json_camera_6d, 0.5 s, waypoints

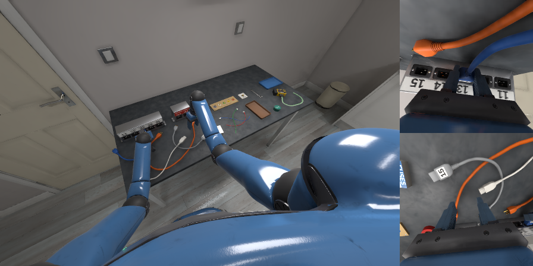R -44 -50 865, -14 59 80, -77 44 -46, 49. L -371 15 902, -35 -9 93, -87 39 -29, 33. Camera 779, 0 -59 -80
{"right": {"position": [-0.044, -0.050, 0.865], "rotation": [0.619, 0.679, -0.394, -0.773, 0.439, -0.458], "gripper": 0.049}, "left": {"position": [-0.371, 0.015, 0.902], "rotation": [0.336, 0.916, 0.219, -0.874, 0.390, -0.290], "gripper": 0.033}}

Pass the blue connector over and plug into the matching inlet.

{"right": {"position": [-0.024, -0.050, 0.868], "rotation": [0.482, 0.738, -0.472, -0.866, 0.318, -0.386], "gripper": 0.049}, "left": {"position": [-0.378, 0.006, 0.908], "rotation": [0.324, 0.920, 0.219, -0.878, 0.379, -0.291], "gripper": 0.000}}
